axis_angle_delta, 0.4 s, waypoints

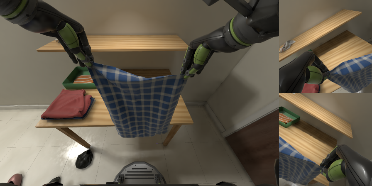R 357 -147 434, 0 18 -98, 100 0 0, 0, tips 15 34 124, 22 47 124, 4 45 125, -12 47 122, -28 49 109. L 358 146 472, 0 -21 -98, -100 1 0, 0, tips 15 -42 124, 17 -51 126, 4 -45 125, -13 -47 122, -27 -49 110. Base. Head 0 46. Camera 102 0 605, 70 0 -72, 0 -100 0

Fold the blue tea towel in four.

right position: 1.1 0.0 -2.0; rotation: -0.08 -0.77 0.63 0.1; thumb: 0.2 2.2 -0.9; index: -0.3 -1.2 -0.6; middle: 0.1 -0.6 -0.3; ring: 0.0 0.0 0.0; little: 0.0 0.1 0.0
left position: 1.1 0.0 -2.0; rotation: 0.22 0.97 0.11 0.3; thumb: 0.3 -2.4 -1.1; index: 0.2 1.5 -0.5; middle: 0.0 0.6 -0.2; ring: 0.0 -0.1 0.0; little: 0.0 -0.1 0.0
base: 0.0 0.0 0.0
